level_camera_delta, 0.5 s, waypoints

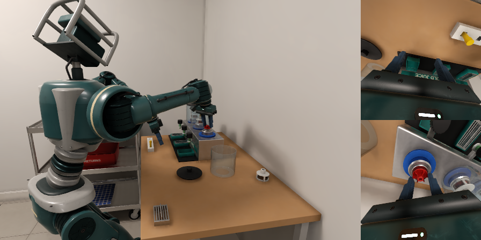R 157 322 1137, 17 97 18, -71 0 70, 36. L -111 403 1104, 33 94 6, -18 0 98, 76. Base. Camera 504, 0 25 97, 100 0 0

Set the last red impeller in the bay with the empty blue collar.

R500508500500500500516 B500500500
